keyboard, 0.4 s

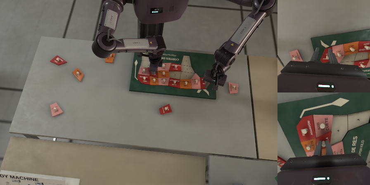R 100 1309 791, 1 100 0, 15 0 99, 12. L 411 1262 664, -1 100 0, -94 0 34, 30. Base. Camera 1345, 1 90 44, 100 -1 0

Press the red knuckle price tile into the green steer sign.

R> a1 s2 x12
